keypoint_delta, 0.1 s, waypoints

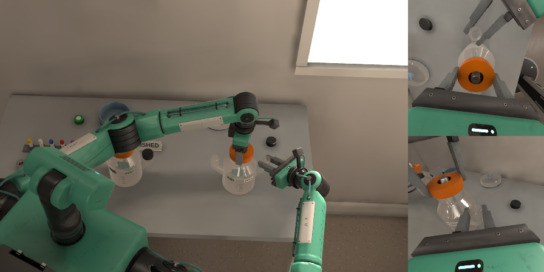R 216 1521 1141, -64 35 69, 73 0 68, 27. L 135 1470 1144, 0 100 0, -24 0 -97, 76. Base. Camera 1641, 1 77 63, 100 -1 0

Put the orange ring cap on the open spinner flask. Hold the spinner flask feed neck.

R499499500521501519482502482 L500510500487500514513501484 B501501500
